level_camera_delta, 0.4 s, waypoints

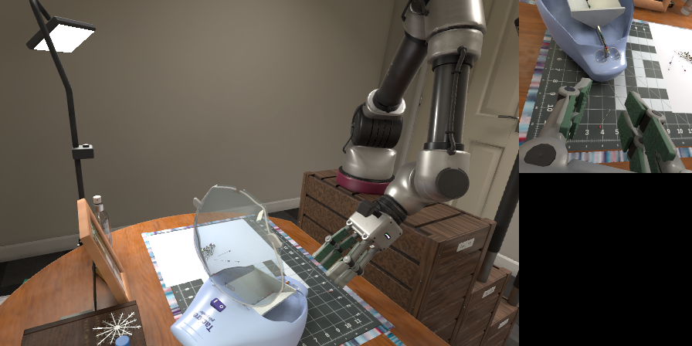R 175 365 526, -66 73 -19, -27 0 96, 47. Camera 440, 2 32 95, 100 -8 0

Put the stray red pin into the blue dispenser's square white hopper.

R501523507500500500472
